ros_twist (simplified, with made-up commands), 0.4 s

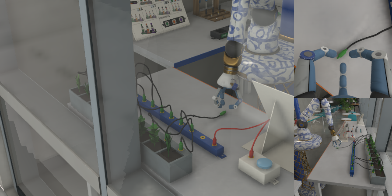R 412 120 39, 24 6 -97, 49 -87 7, 35, tips 0 -26 133, 22 13 133, -22 13 133. Base. Camera 1644 1354 1013, -50 -73 -47, -81 59 -5

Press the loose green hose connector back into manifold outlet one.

twist: {linear: {x: 0.023, y: -0.009, z: -0.021}, angular: {x: 0.03, y: 0.03, z: -0.29}}
gripper: {position: 0.031}
thumb: {thumb_x: 0.000, thumb_y: 0.007, thumb_z: 0.000}
index: {index_x: -0.006, index_y: -0.003, index_z: -0.002}
middle: {middle_x: 0.006, middle_y: -0.004, middle_z: -0.002}
cmd_vel: {linear: {x: 0.000, y: 0.000}, angular: {z: 0.000}}
